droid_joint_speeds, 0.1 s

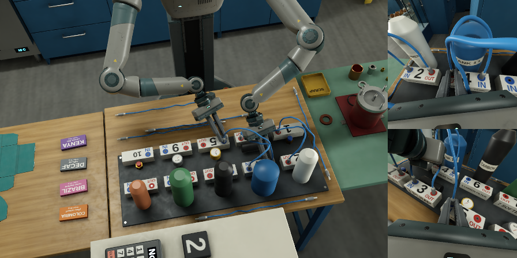R joints 58 25 -95 110 7 -65 77, 635 22 869, 70 32 -64, 42 -91 0, 12. L joints 76 26 -112 90 22 -69 108, 783 189 870, 73 20 -65, 26 -96 0, 12. Torso joints 793. Base. Camera 1499 -174 2326, -54 5 -84, 16 99 -5

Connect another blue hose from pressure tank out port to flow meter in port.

[0.00, 0.00, 0.00, 0.00, 0.00, 0.00, 0.00, 1.00, 0.00, 0.00, 0.00, 0.00, 0.00, 0.00, 0.00, 1.00, 0.000, 0.000, 0.000, 0.00]
